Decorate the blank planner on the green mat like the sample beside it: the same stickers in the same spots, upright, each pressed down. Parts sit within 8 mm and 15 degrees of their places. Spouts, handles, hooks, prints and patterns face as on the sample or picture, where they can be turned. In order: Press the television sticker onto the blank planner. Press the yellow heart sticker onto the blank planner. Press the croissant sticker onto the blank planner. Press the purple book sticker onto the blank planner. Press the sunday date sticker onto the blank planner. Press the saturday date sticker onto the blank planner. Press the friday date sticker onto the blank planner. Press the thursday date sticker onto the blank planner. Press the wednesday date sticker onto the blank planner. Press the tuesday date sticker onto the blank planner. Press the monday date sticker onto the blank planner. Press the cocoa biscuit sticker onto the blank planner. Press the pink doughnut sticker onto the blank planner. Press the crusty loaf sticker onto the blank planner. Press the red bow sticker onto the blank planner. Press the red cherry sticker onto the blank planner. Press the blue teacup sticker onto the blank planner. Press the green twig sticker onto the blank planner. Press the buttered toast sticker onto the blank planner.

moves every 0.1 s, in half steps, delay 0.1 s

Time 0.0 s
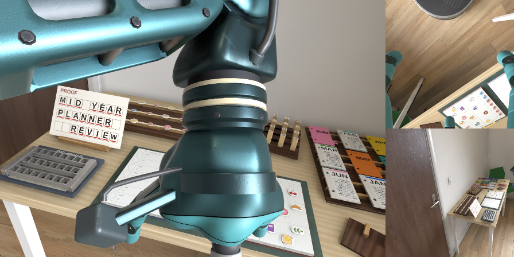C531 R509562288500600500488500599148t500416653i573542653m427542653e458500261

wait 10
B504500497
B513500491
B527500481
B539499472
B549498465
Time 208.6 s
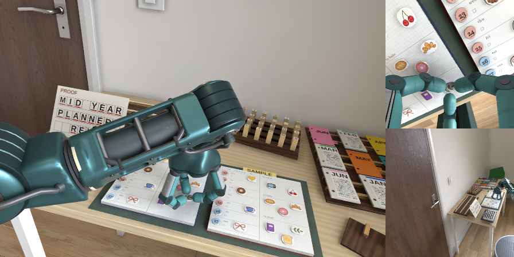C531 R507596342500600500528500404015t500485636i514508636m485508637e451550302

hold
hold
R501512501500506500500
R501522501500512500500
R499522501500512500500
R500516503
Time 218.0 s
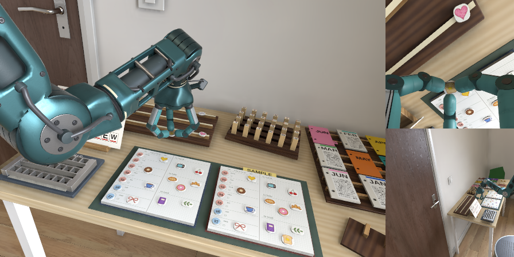C531 R495590385500600501521501402017t500483636i515509635m485509636e456546318

R511504395499490501500i496497498m504496497
R511510395499488501500i496497497m504496497
R509516394497488500500i496497497m504496497
R511518395499490499500i496496497m504496497
R514516398500490500500i496496497m504496497
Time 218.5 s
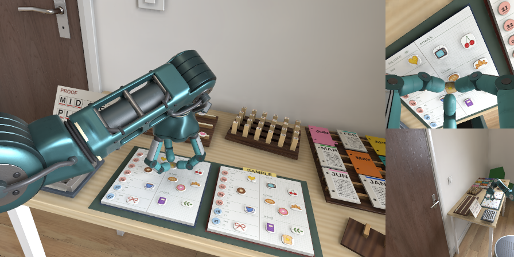C531 R498593356500600501531501405017t500483636i515508636m485509636e449550304

R512512408499490501500
R511510424497492500500i496496497m504496497
R508508449497494500500i496496497m504496497
R503506469i496496497m504496497
Ri497497498m503497498
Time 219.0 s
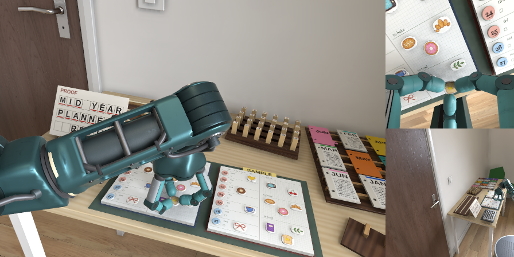C531 R500596338500600501538501407017t500483636i515508636m485509636e445550299

R500500497t500502498i498497498m502497498
Rt500502499i498497498m502497498
Ri498497498m502497498
R500502500i498497498m502497498
R501512499500502500500i498497498m502497499
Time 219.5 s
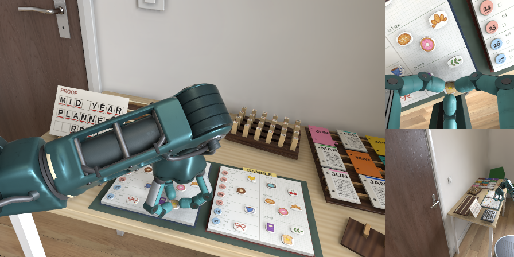C531 R500596337500600500538500407017t500483636i515509636m485509636e445550299

R501522499500506500500i498497498m502497499
R501522499i498497498m502497499
R500516500500502500500i498497498m502497498
R500510500i498497498m502497498
Ri499498499m501498499
